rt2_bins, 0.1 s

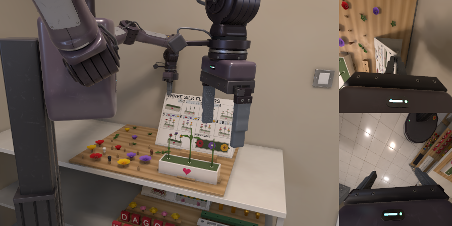R 290 -437 458, 0 0 -100, 0 100 0, 110. L 487 612 279, -1 0 -100, 60 80 -1, 8. Base. Camera 75 -857 622, 26 92 -29, 96 -26 3

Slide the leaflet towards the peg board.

0 128 128 128 128 128 128 0 125 130 128 128 128 128 241 128 128 128
